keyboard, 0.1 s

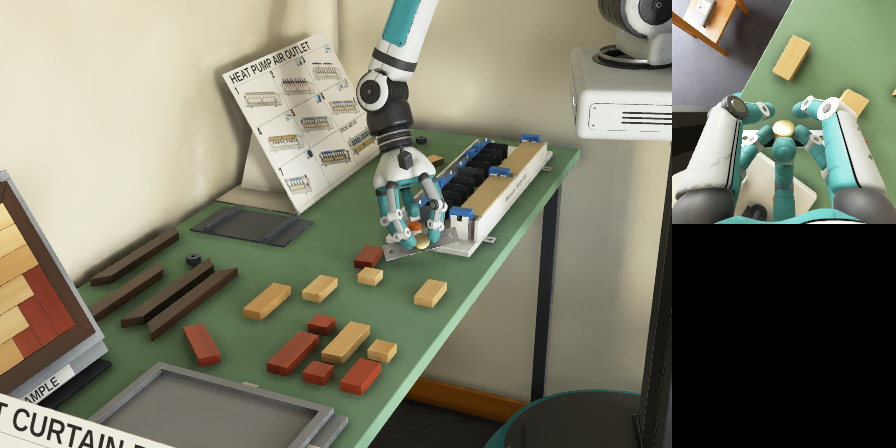R 123 631 1399, 22 86 -46, -57 50 66, 32, tips 0 -31 147, 29 -10 147, 12 16 148, 13 -17 94, -19 -7 148. Base. Camera 688, -1 40 92, 100 3 0

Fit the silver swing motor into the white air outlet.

> a1 w1 k4 q2 j1 x15
